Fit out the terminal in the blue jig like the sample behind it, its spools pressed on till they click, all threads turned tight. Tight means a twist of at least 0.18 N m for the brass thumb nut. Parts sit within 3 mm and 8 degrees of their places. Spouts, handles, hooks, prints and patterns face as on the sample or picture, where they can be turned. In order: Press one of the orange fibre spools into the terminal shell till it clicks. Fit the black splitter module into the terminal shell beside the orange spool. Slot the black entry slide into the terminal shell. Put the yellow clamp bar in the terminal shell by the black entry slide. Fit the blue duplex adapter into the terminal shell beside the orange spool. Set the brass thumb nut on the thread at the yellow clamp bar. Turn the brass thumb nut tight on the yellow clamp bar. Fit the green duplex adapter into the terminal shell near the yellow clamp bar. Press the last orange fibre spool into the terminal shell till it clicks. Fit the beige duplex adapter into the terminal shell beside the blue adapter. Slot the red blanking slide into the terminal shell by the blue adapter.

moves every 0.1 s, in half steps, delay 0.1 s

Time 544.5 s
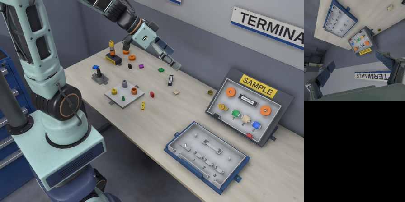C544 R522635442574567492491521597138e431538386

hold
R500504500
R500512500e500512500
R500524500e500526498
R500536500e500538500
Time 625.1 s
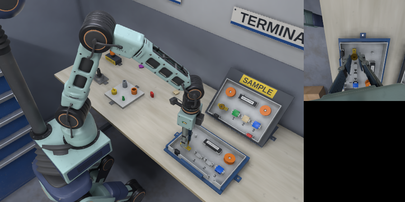C544 R535711409500600500550500586024e464589410

R500510500
hold
hold
R500502500500546500500
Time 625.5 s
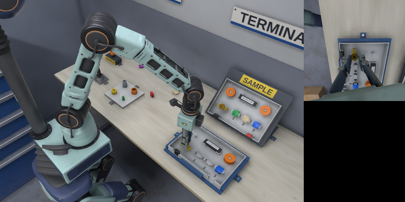C544 R535712409500600500550500586024e465589410

R500502500500592500500
R500502498500608500500
R500502498500610500500
R500502498500610500500
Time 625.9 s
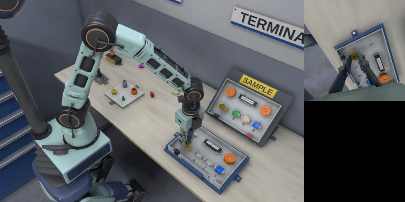C544 R535712409500600500588500548024e465589412

R498502498500610500500
R498502498500612500500
R498502498500610500500
R498502500498610500500
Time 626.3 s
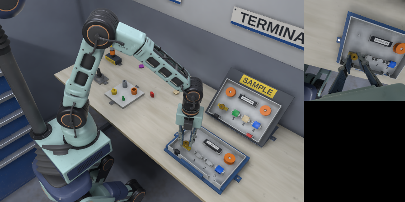C544 R535712409500600500595500467024e465589416

R498502500498612500500
R496502501500610500500
R496504501500612500500
R496504501500610502500
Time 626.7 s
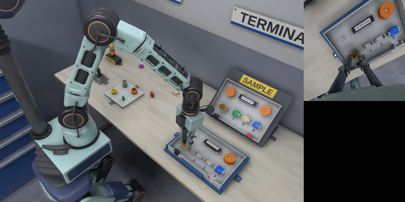C544 R535712409501600500539500408024e465589420

R496504501500610502500
R496504501500608502500
R496504503500610500500
R496504503500610500500e504508532
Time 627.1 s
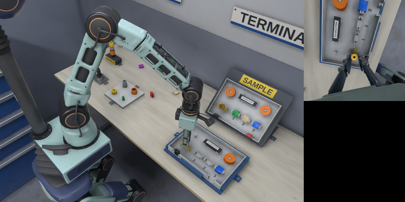C544 R535712409500600500458500409024e465590424

R496504503502610502500
R498504502502608502500
R498504502500612500500
R500504502500610500500
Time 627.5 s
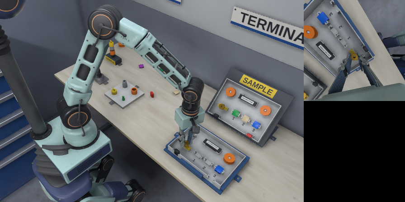C544 R535712409500600500405500470024e466592431

R500504502500610500500
R500504502500610500500
R500504502500610500500
R500504502500602500500
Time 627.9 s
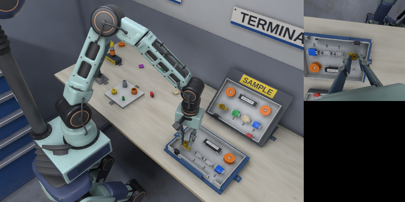C544 R535713409500600500413500550024e467594437

R502504500500586500510
R502504500500550500500
R502504500500516500500
R500500500
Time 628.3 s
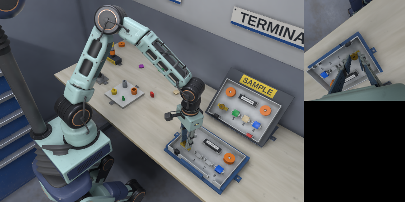C544 R535713409500600500457500590031e468596443

hold
hold
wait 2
R500500500500454500500
R500500500500408500500
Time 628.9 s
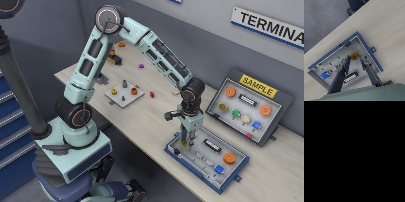C544 R535713409500600500458500591034e468597444

R500500500500390500500
R500500500500390500500
R500500500500392500500
R500500500500392500500
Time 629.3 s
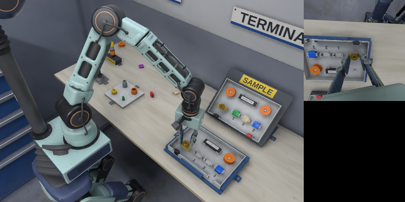C544 R535713409500600500407500537034e467593436

R498500500500390500500
R500498500500392500500
R500498500500388500500
R500500500500390500500
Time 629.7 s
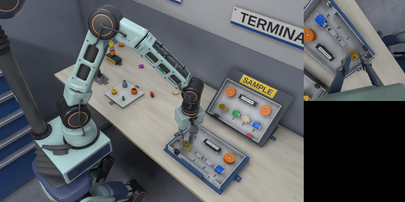C544 R535713409500600500410500456034e466591429

R500500498500392500500
R500500500500392500500
R500500500500390500500
R500500500500392500500
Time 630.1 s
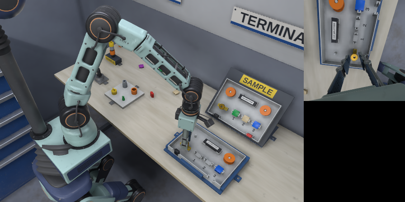C544 R535713409500600500472500404034e465590424

R500500500500390502500
R500500500500388502500
R500500500500388500500
R500500500500392498500
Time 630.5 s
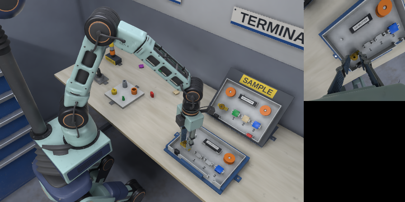C544 R535713409499600500553500415034e465590419

R500500500500390500500
R500500500500390500500
R500500498500390500500
R498498498500392500500
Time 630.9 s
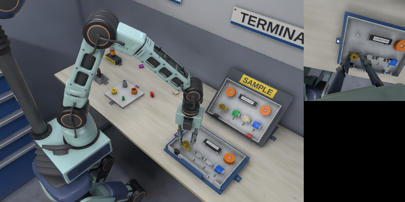C544 R535713409500600500598500482034e465589415

R500500500500392500500
R500500500500392500500
R500500500500402500500
R500500500500418500500
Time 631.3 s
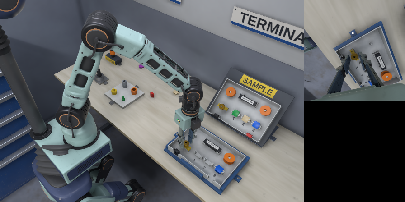C544 R535713409500600500580500560034e464589411

R500500502500452500500
R500500500500484500500
hold
R500500500500500500466
